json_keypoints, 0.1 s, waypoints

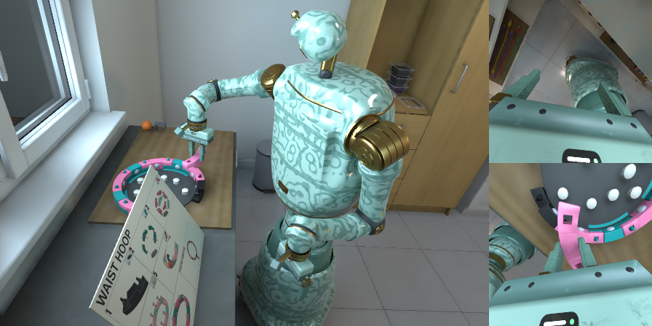R 372 -263 914, 0 1 -100, 64 -77 -1, 30. L 255 237 745, 0 0 -100, 0 -100 0, 110. Base. Camera 696 665 1533, -42 -73 -54, -89 45 8
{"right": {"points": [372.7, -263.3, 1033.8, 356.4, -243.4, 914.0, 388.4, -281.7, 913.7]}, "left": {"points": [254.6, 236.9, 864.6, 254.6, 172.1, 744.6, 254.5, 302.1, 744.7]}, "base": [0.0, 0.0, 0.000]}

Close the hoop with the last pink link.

{"right": {"points": [400.9, -209.8, 1034.4, 390.6, -192.9, 914.4, 413.6, -225.4, 914.4]}, "left": {"points": [254.7, 237.0, 864.8, 254.7, 172.0, 744.8, 254.7, 302.0, 744.8]}, "base": [-0.4, -0.4, 0.000]}
